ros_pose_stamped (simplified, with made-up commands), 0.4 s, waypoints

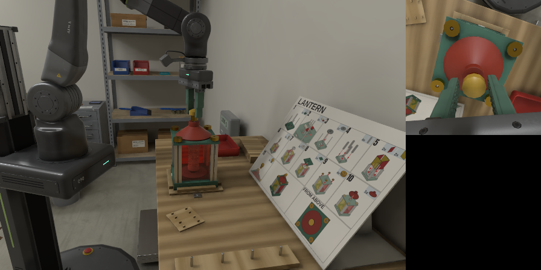R 491 47 227, 0 0 -100, -73 68 0, 37. Base. Camera 688 -660 406, -22 92 -32, 97 24 3
pose: {position: {x: 0.4914, y: 0.0475, z: 0.2266}, orientation: {x: 0.400, y: -0.916, z: 0.000, w: 0.002}}
gripper: {position: 0.0367}
base: {forward: 0.0000, left: 0.0000, turn_left: 0.000}

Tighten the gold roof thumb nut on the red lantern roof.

pose: {position: {x: 0.4912, y: 0.0476, z: 0.2268}, orientation: {x: 0.756, y: -0.654, z: 0.001, w: 0.002}}
base: {forward: -0.0001, left: 0.0000, turn_left: 0.000}
